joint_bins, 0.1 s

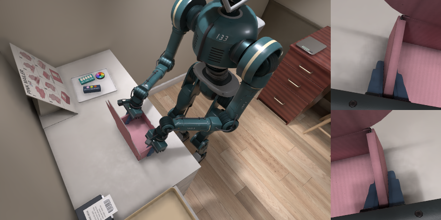R joints 14 4 -27 90 -5 -76 31, 507 -114 22, 48 -4 -88, -6 -100 1, 9. L joints 16 7 -29 89 1 -74 27, 516 111 23, 49 -2 -87, -6 -100 -1, 10. Torso joints 468. Base. Camera 737 461 977, -39 -44 -81, -79 61 5

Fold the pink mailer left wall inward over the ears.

128 128 128 128 128 128 128 16 128 128 128 128 128 128 128 18 128 128 128 128
